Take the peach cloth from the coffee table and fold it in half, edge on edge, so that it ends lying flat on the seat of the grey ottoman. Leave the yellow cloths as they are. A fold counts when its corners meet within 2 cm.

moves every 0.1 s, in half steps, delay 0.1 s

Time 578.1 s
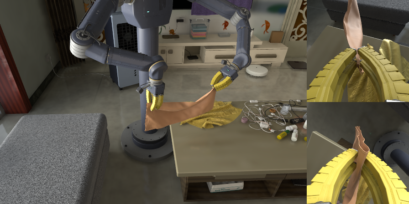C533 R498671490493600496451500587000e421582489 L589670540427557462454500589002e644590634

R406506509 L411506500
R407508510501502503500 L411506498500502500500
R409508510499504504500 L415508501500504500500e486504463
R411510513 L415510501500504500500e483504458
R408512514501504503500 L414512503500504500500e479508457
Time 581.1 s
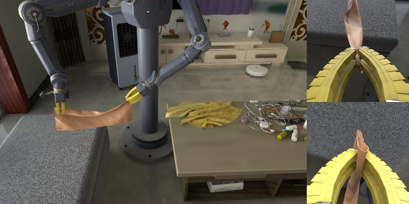C533 R358703525484599495471500596000e360559525 L457702554421557479474500597002e570613574

R451520523 L459522513500502500500e464526513
R461516520500502500500 L466518511500502500500e469518510
R477510511 L480510508501502498500e482508504
R492504504 Le494502500
hold
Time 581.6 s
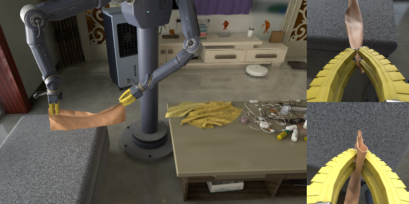C533 R346708530484599496473500596000e360564526 L447707557420557481477500597002e561619577

R500500500
hold
hold
hold
E488501
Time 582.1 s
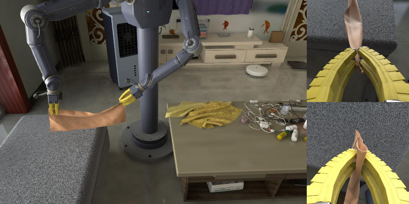C533 R346708530483599496473500596000e360564526 L447707557420558481477500597002e561619577

E463503
E430507
E398510
E373513
E361514
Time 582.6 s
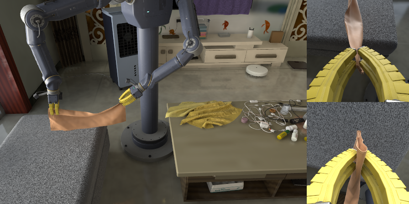C533 R346708530483599496473500596000e360564526 L447707557420558481477500597002e561619577

E363514
E377512
E404509
E439506
hold
